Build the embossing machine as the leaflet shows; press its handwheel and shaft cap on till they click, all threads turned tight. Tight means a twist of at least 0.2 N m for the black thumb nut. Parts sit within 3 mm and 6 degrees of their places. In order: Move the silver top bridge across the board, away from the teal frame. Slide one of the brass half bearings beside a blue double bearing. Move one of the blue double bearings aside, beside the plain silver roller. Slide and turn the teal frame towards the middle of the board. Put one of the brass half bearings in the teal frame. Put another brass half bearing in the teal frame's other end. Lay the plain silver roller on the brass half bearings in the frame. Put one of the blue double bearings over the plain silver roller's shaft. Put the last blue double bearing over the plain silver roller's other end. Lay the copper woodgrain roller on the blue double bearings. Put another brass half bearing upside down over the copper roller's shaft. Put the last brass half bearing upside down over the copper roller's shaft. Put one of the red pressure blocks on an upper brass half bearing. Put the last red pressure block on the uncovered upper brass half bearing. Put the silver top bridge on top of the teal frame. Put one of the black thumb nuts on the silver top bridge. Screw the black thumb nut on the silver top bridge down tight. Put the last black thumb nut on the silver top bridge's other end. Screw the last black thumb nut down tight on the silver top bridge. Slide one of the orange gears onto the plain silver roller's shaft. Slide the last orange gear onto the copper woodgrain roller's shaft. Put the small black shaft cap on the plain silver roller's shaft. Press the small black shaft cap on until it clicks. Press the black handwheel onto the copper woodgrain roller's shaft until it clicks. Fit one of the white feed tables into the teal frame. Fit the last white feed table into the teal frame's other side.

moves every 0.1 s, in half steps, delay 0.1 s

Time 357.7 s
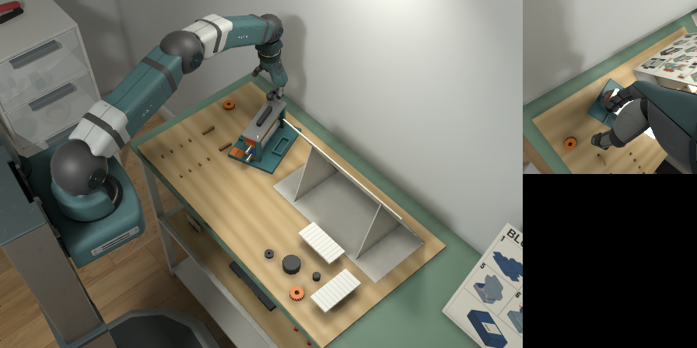C552 R499825591456580541560560447060t515509625i520583626m504585626e454731518

R515514504498616502500
R514514502498614502500
R516514497500616500500
R515512495500612500500i502513498m500504500
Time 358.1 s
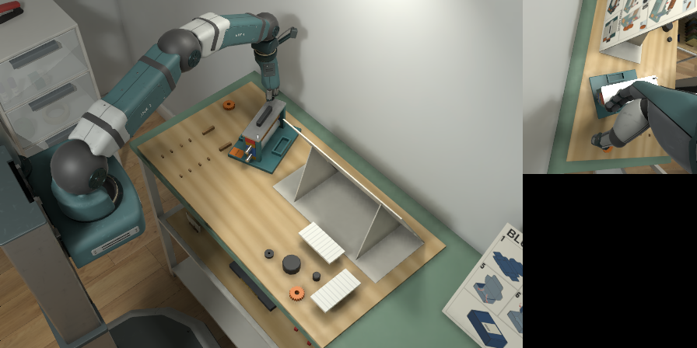C552 R504825593499580560501560420060t515509625i521584626m504585626e453730518

R510504496500574500500
R504496497500532500500i502513498
R502494498i501511499
R499498496500496500500m500498500
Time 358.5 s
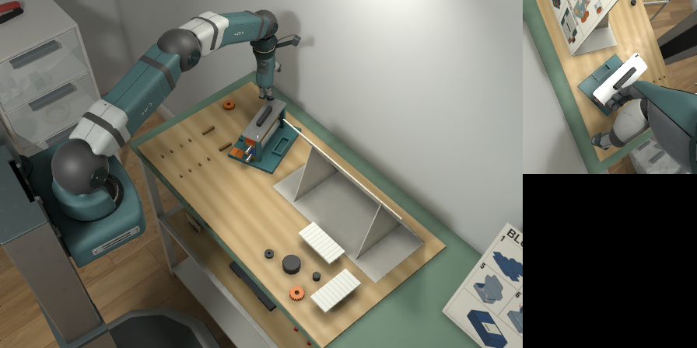C552 R507824592525580555467561427065t515509625i522591625m504589626e452731519

R496502499498458500500i500503500m500496500
R490502504498416500500i499500501
R488502502500392500500i499499501
R486502500502388500500i500496501
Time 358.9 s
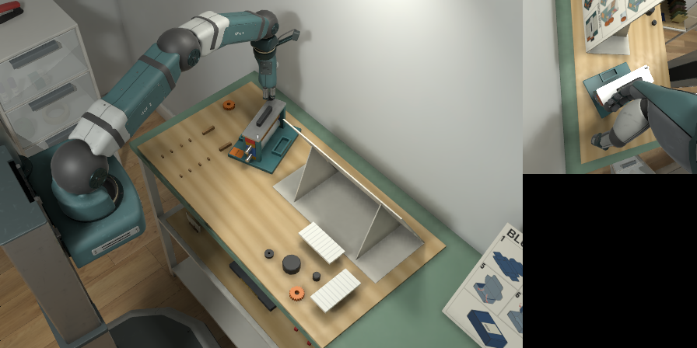C552 R504823593502580560498560420065t515509625i521593625m504585626e452730518

R486502498502386500500i500495501
R487502496500386500500i500495500
R488502492500386500500i500495500
R490500489500386500500
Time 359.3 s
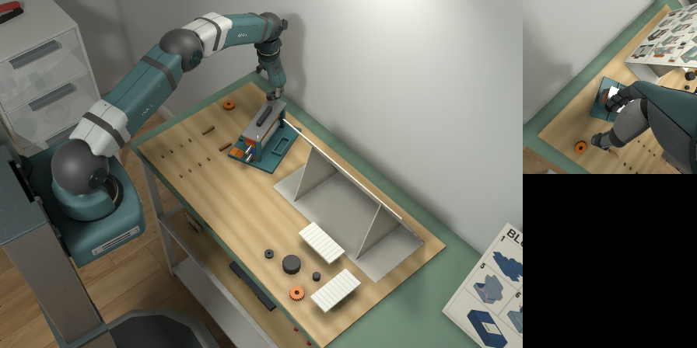C552 R500824591457580542557560444062t515509625i521587626m504585626e454730517

R492500487500386500500i500498500
R494500487500384500500
R498500486500384500500
R501500484500384500500
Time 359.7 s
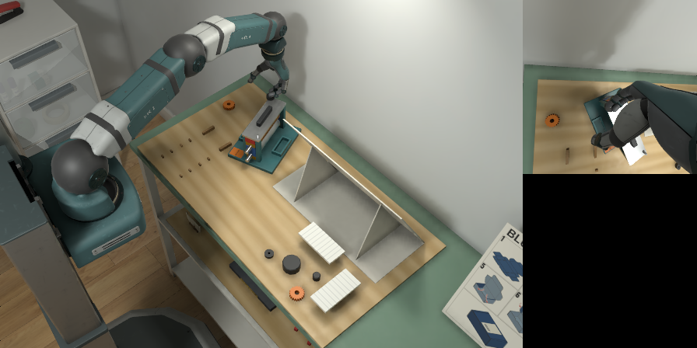C552 R497824587440580496580560505061t515509625i521585626m504585626e455734518

R504500485500384500500
R506500485500384500500
R510500488500382500500
R512500490500382500500
